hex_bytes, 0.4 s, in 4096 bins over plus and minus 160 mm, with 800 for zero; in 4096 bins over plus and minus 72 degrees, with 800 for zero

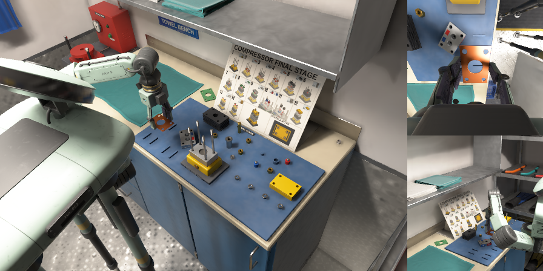R -224 751 859, 0 100 1, -69 0 -73, 57. Base. Camera 912, -6 70 71, 100 9 0

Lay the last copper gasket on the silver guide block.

B8978D523800800800989800800800
